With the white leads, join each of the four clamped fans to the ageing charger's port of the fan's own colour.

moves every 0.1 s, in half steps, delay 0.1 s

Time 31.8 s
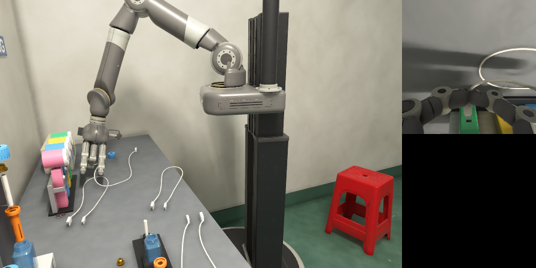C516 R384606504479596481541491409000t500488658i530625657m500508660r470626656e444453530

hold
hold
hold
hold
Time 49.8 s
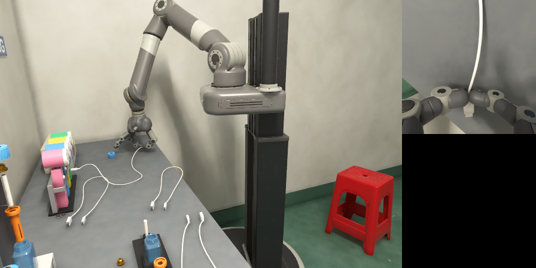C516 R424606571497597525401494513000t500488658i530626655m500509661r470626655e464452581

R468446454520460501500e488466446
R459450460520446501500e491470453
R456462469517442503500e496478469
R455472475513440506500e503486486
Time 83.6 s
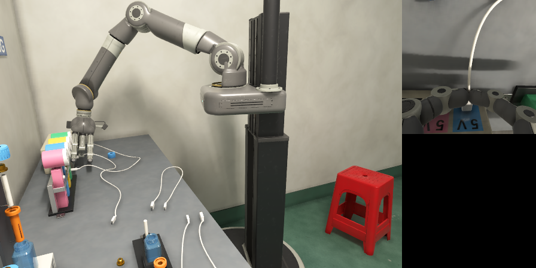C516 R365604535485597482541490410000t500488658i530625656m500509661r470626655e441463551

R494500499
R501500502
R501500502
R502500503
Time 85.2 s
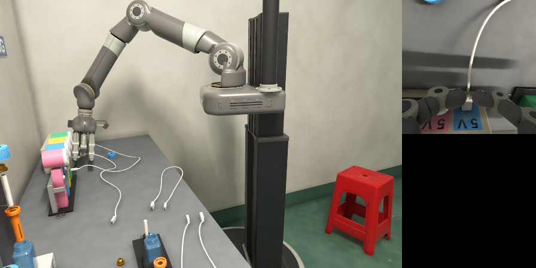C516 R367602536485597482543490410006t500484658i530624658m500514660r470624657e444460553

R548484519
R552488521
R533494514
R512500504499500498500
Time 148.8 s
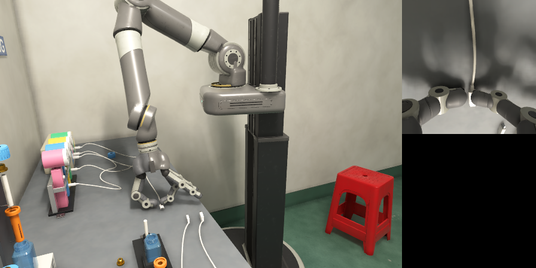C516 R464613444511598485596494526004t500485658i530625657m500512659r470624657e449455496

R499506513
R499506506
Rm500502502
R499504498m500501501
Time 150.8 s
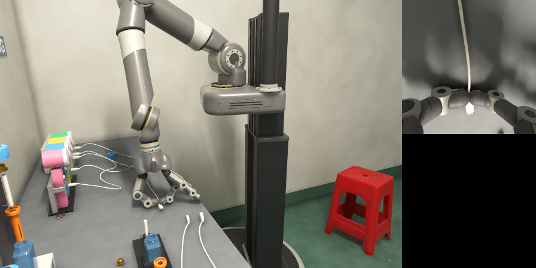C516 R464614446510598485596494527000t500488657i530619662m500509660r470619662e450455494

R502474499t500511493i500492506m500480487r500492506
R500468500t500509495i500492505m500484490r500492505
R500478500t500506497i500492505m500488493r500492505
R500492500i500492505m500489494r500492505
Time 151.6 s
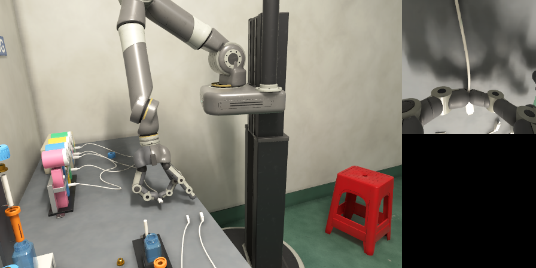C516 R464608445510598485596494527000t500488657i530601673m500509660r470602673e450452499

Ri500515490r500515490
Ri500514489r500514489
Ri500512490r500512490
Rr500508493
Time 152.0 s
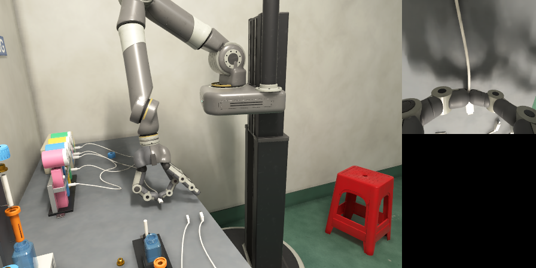C516 R464608445510598485596494527000t500489658i530620661m500509661r470620661e450452499

hold
hold
hold
hold
R484480505488514496500
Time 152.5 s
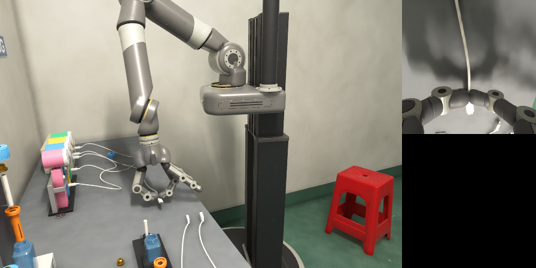C516 R464608445510598485596494527000t500489658i530626656m500509661r470626655e450452499

R469460511477530494500
R456458517474542493500
R455470515475550495500
R450480511479554497500
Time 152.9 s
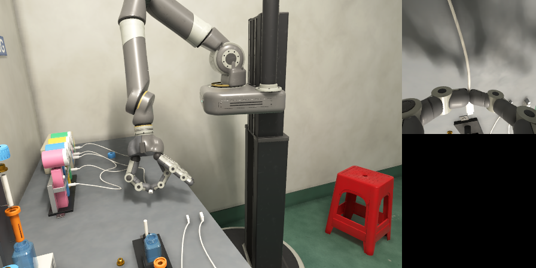C516 R455601448507593465600492498000t500489658i530626656m500509661r470626655e453444509

R447482511484556501500
R443488516488556500500
R441492515491556501500
R439498513494558502500
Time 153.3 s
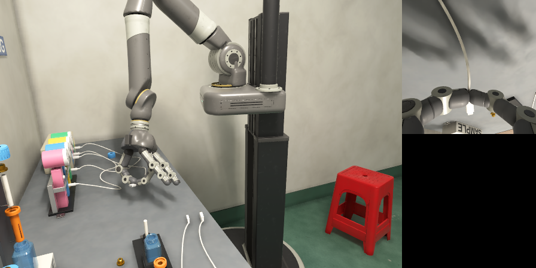C516 R442598450490589456589489457000t500489658i530626656m500509661r470626655e460440501

R437500510497558499500
R434504509501556497500
R430508510501556494500
R426512508503556491500
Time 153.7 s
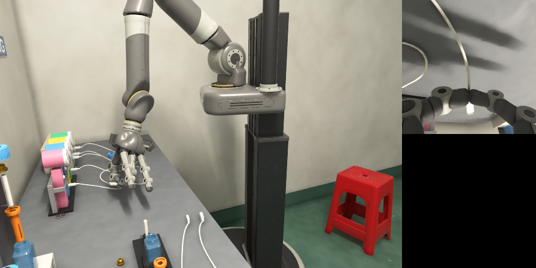C516 R427599453474590464562486423000t500489658i530626656m500509661r470626655e461441495

R421516504506554487500
R419520500507548481500
R422522498506538480500
R437520498505520482500
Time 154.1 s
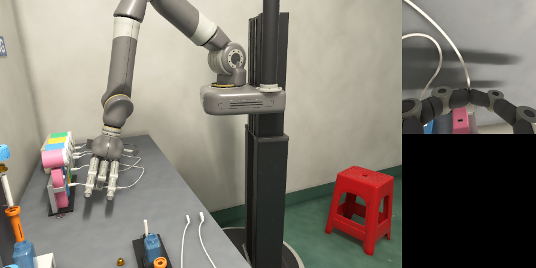C516 R410603453476594477528484405000t500489658i530626656m500509661r470626655e456447494

R455516496504504488500
R475508498503498493500
hold
hold
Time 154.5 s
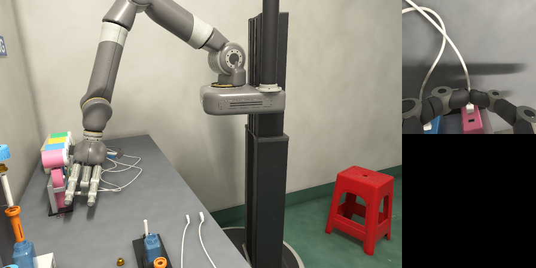C516 R403606453482596480525485404000t500489658i530626656m500509661r470626655e451452497

hold
R492500498497498499500
R485500495496496501500
R483500497
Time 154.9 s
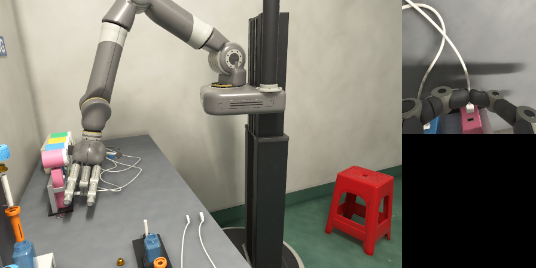C516 R402605452482596478527483405000t500489658i530626656m500509661r470626655e450452500

R488500496
R492502495
R493502497
R494502499
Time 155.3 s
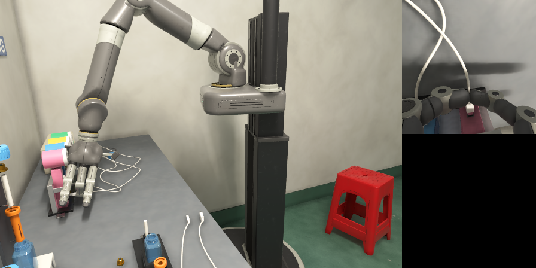C516 R400606451482596478527483405000t500489658i530626656m500509661r470626655e449454500

Rr500501499
R494500499r500503496
R494498499500500500500r500504496
R494494499498500501500r500501498
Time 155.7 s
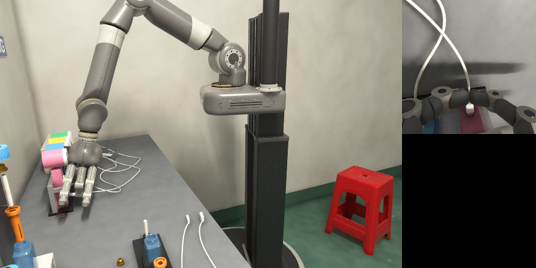C516 R399606451480595477528483405000t500489658i530626656m500509661r470628653e449454500

hold
R494494499r500497503
hold
hold
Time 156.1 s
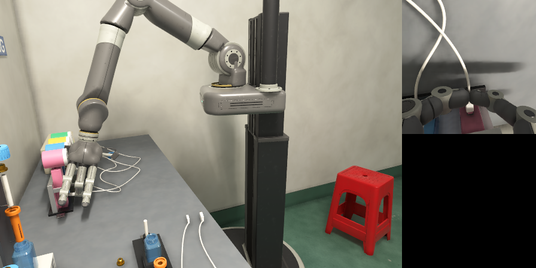C516 R399605451480595477528483405000t500489658i530626656m500509661r470627654e449453500

R493492497498500501500
R491488494498500504500
R488488493497500507500
R483492492495500508500
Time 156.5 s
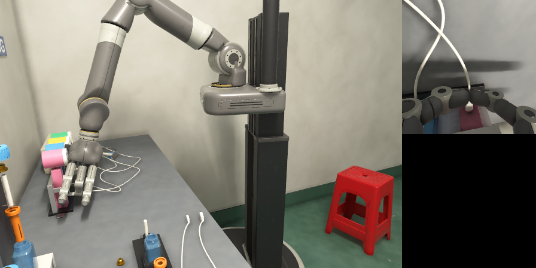C516 R399604451477594476529483406000t500488658i530626656m500509661r470627655e450452499

R478494493r500499501
R476494492499500503500
hold
Rr500499501
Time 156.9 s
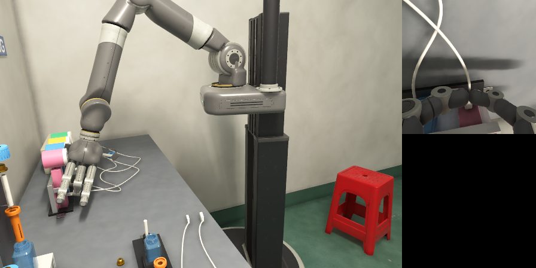C516 R398604450475593475529483406000t500488658i530626656m500509661r470626656e450452498

hold
hold
R479492490
R478490488
R477490486
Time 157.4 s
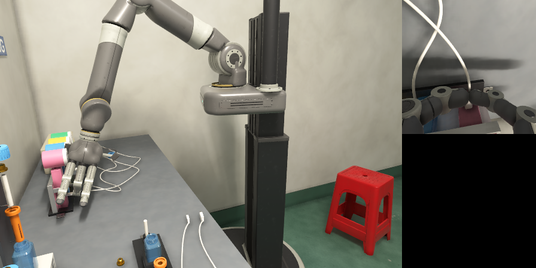C516 R398604450475593475529482406000t500488658i530626656m500509661r470625656e450452498

R477490484
hold
hold
R483492489
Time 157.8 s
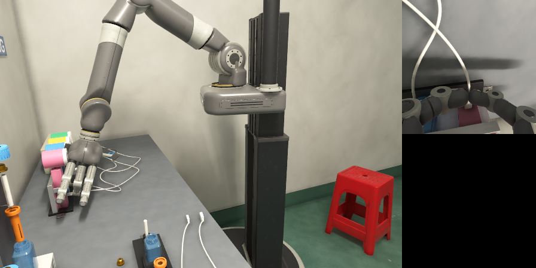C516 R398604450475593475529482406000t500487658i530626656m500508661r470625656e450452498

R490494495
R496498501
R503500505
Rr500502498
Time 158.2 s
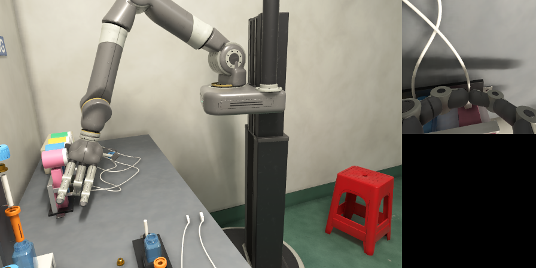C516 R398604450474593474529482406000t500487658i530626656m500509661r470625656e450452498

R502498503r500503497
Rr500503497
hold
R501500502
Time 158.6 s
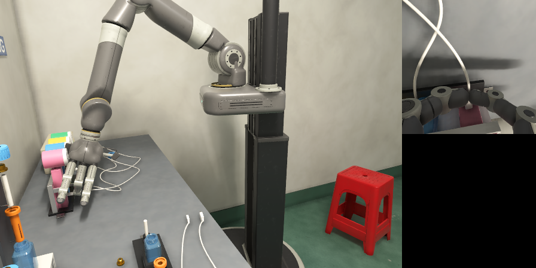C516 R398604451475593475529482406000t500488658i530626656m500509661r470628654e450452498

Rr500499501
Rt500497499i500499501m500505499r500496503
Rt500496499m500506498r500496504
Rm500506499r500497503
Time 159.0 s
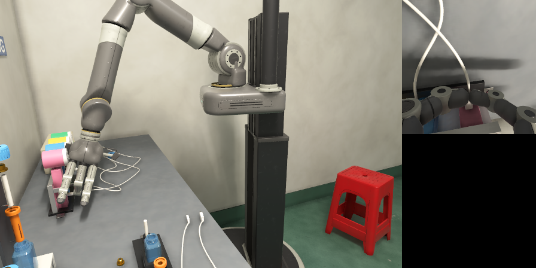C516 R398604451475594475529482406001t500486657i530625656m500511660r470625656e450452499

Rm500503500
R502496499t500500501m500500501
R503490501r500501500
R512484504
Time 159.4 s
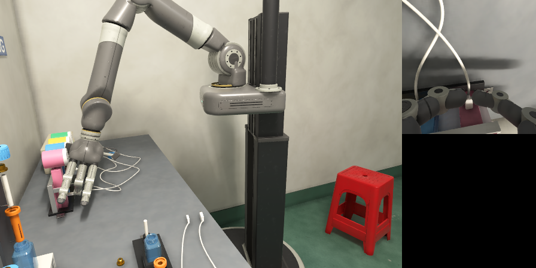C516 R398604451475594475529482406006t500484658i530625657m500514660r470624657e450452499

R527482511m500499500
R541482516
R552486521
R547492517
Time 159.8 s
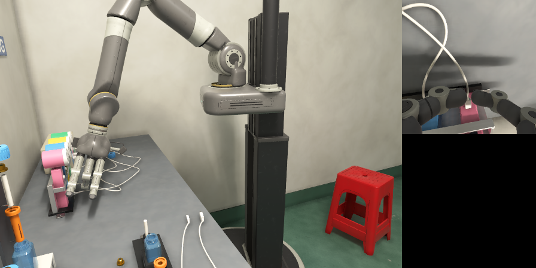C516 R407599454475593475529482406005t500485658i530625657m500513660r470624658e455445500

R523498509
R504500502
hold
hold
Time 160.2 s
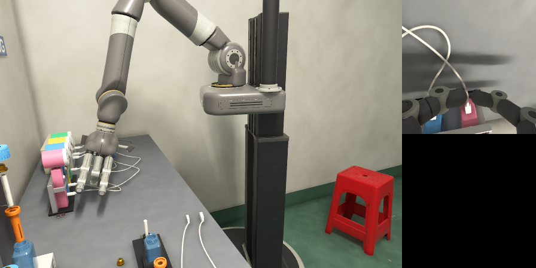C516 R410599455475593475529482406005t500485658i530625657m500513660r470624658e457444499

R527496494499512506500
R552492488498524508500e559478426
R562490481499530510500e571480418
R560492482501532509500e577486414
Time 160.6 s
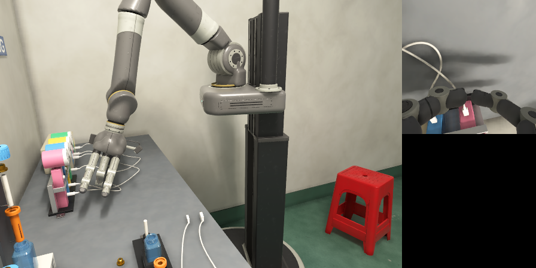C516 R419598453467592478515482403005t500485658i530625657m500513660r470624658e467440487

R557494482503534508500e581492416
R558494479503534508500e583498422
R556498480503532508500e583502426
R551500479503530505500e585506432
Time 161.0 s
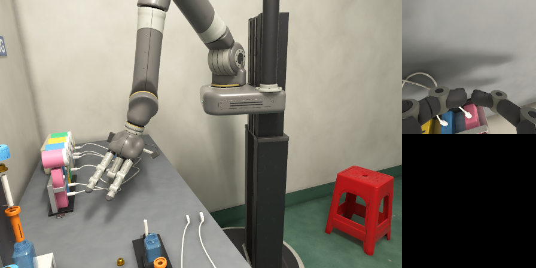C516 R431597449458590488491483402005t500485658i530625657m500513660r470624658e484439471

R549500480502528503500e590510436
R546498479502528503500e595512440
R540500484504524502500e586514449
R529500486501518502500e570514461
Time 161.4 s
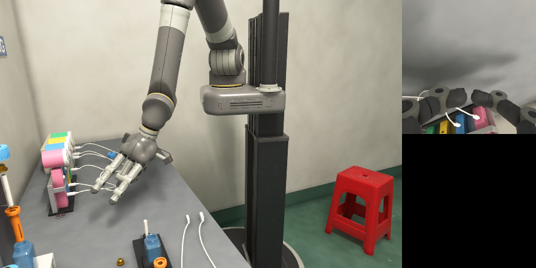C516 R441596445455589499472484405005t500485658i530625657m500513660r470624658e502441459

R523500487500514500500e556512473
R524500489500514500500e543510482
R524502489501514502500e519504492
R524502489501514502500e495498503
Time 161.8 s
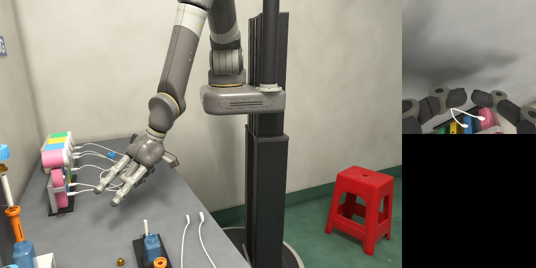C516 R446596443454589504462484409005t500485658i530625657m500513660r470624658e511443455

R522500490502516499500e482494509
R524500489502516499500e479496509
R545502480500528500500e468498509
R571502466499544498500e464504507
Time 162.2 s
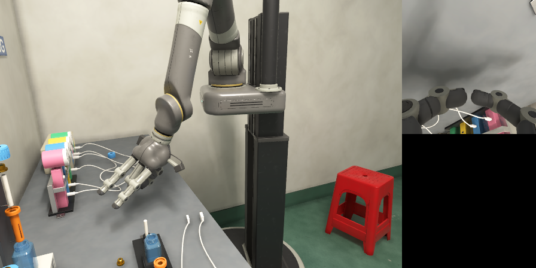C516 R453597440455589511448484416005t500485658i530625657m500513660r470624658e507442457

R587504457499554496500
R595506455498558494500
R598510453496560493500e480526484
R599514454492560491500e460528490
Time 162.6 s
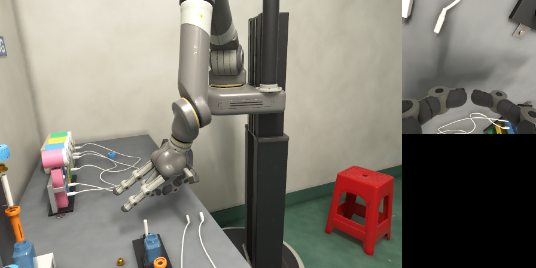C516 R474598430467590526417485446005t500485658i530625657m500513660r470624658e503446455

R591516460488554489500e450526497
R581520464483548489500e455520501
R568522472481536493500e463516502
R551522483482518495500e482506502
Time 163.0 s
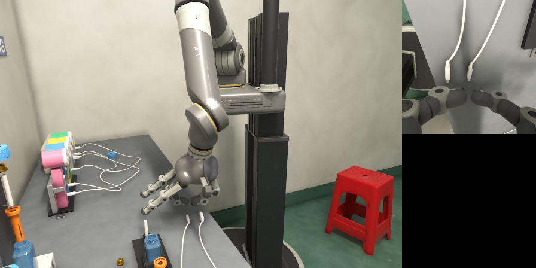C516 R493602422482595525403487480005t500485658i530625657m500513660r470624658e495451454

R530516495485504495500
R512508500
hold
hold
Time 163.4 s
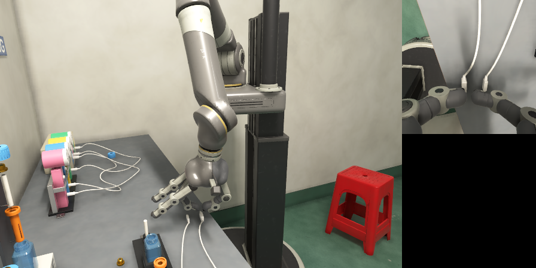C516 R497604422484597519402487483005t500485658i530625657m500513660r470624658e495451454

hold
R500498500
R500502500500502500500
R501514504
R500526507500504500500
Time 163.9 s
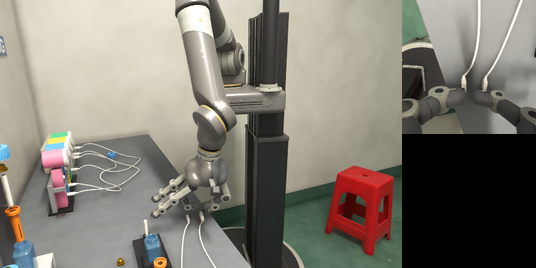C516 R497604421484597519402488483005t500485658i530625657m500513660r470624658e495451454

R499530506
R502528503500500500500
R507516503
R510506505
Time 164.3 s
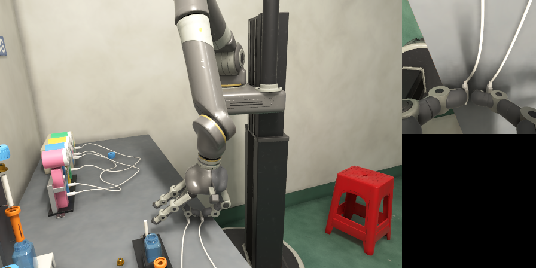C516 R497611423485597520402488484003t500487656i530625657m500513660r470624658e495455451

R513504506t500497502
R512504504
R512504504t500496503
R509504503
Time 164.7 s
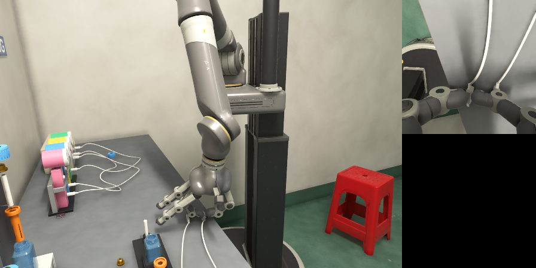C516 R500611423485597520402488485004t500485657i530625657m500513660r470624658e496455451

R508504502t500499501
R507504503t500501499
R506504501t500501499
R503504501
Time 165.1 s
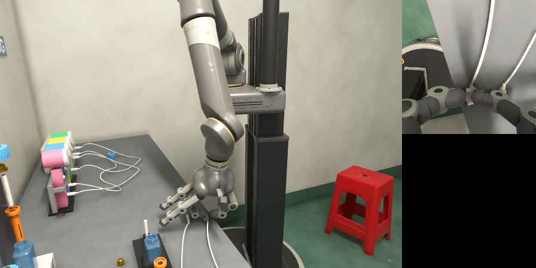C516 R502612424485597520402488484006t500484658i530625657m500513660r470624658e497456450

hold
hold
R499500496503498493500
R499500491501494487500
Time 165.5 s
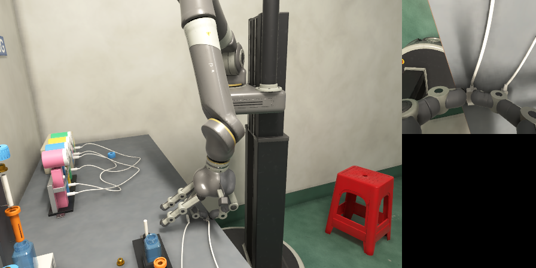C516 R502612423486597521402489484005t500484658i530625657m500513660r470624658e496457450

R497502485501496490500
R497504485
R502508489
R501508494
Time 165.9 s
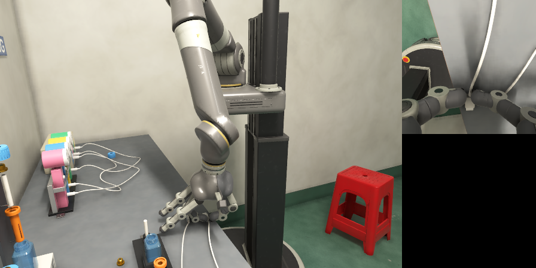C516 R502613420490597521402494482005t500484658i530625657m500513660r470624658e492459450

R499504498e488508500
R498502501e483506504
R498504504
R499506503
